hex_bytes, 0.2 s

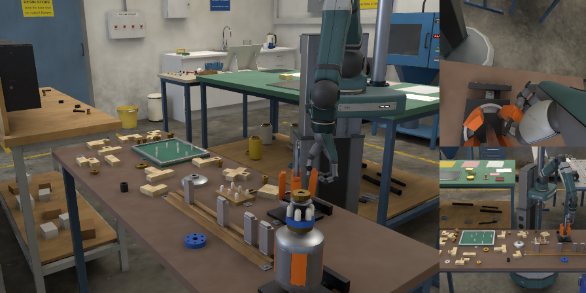R 245 429 1115, -60 80 4, 80 60 -6, 12, tips 18 52 119, 24 79 99, 4 80 104. Base. Camera 569, -1 29 96, 100 2 0

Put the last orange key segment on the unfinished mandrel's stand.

7FB7F2829800810813FFF800800800800800800800800800800800800
